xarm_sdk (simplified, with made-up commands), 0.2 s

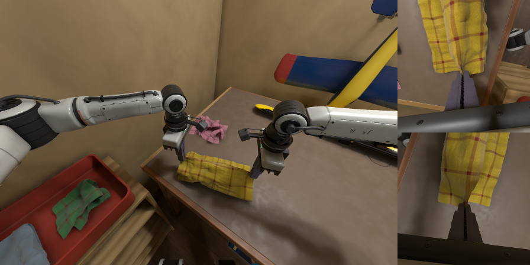R 384 -199 863, 0 0 -100, 97 -25 0, 2. L 457 69 862, -1 1 -100, -97 25 1, 3. Base. Head 0 45. Camera 151 0 1306, 71 0 -71, 0 -100 0
right.set_servo_cartesian([384.4, -199.3, 862.9, -180.0, -0.2, 75.6])
right.set_gripper_position(16)
left.set_servo_cartesian([457.3, 69.2, 862.5, 179.3, 0.2, -104.7])
left.set_gripper_position(18)
base.move(0.0, 0.0, 0.0)
head.move(0.1, 45.0)

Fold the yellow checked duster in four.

right.set_servo_cartesian([404.9, -204.6, 847.9, -180.3, -0.3, 75.6])
right.set_gripper_position(19)
left.set_servo_cartesian([478.0, 63.0, 847.6, 179.7, 0.2, -104.7])
left.set_gripper_position(28)
head.move(0.3, 45.0)
